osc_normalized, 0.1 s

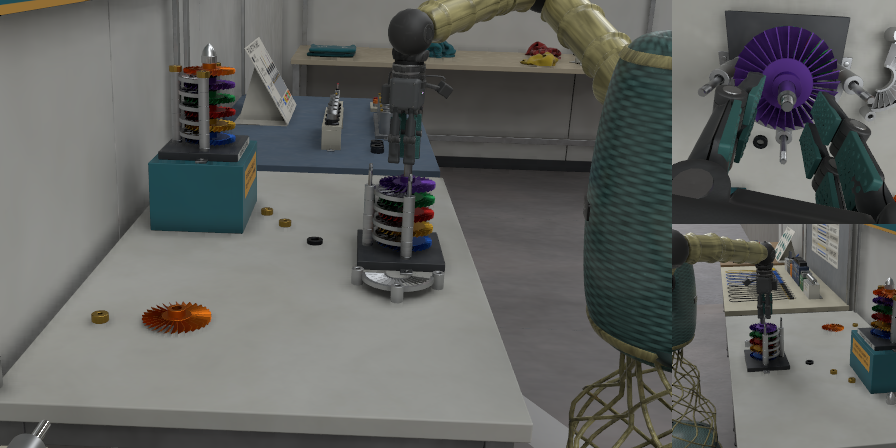R 527 -254 213, 0 0 -100, 9 100 0, 43. Base. Camera 365 1388 579, 17 -94 -30, -98 -19 3

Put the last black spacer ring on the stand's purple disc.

[0.134, -0.008, 0.011, 0.002, -0.002, 0.047, 0.17, 0.000, 0.000, 0.000]
